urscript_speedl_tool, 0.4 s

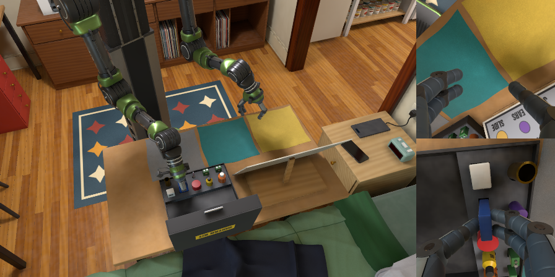R -148 1119 672, 6 100 4, -30 -2 95, 11, tips 0 -14 145, 12 14 146, -12 13 147. L 158 1036 983, 0 100 0, 90 0 -43, 59, tips 0 39 146, 12 -38 147, -12 -37 146. Base. Camera 1198, -3 77 63, 100 4 0

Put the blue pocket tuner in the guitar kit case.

speedl(in_tool([0.000, 0.000, 0.012, 0.00, 0.00, 0.00]), a=5) # right
rq_move(255) # right
set_thumb([0.000, 0.000, 0.000]) # right
set_index([0.000, 0.000, 0.000]) # right
set_middle([0.000, 0.000, 0.000]) # right
speedl(in_tool([0.000, 0.000, 0.000, 0.00, 0.00, 0.00]), a=5) # left
rq_move(134) # left
set_thumb([0.000, 0.000, 0.000]) # left
set_index([0.000, 0.000, 0.000]) # left
set_middle([0.000, 0.000, 0.000]) # left
set_base([0.000, 0.000, 0.000])
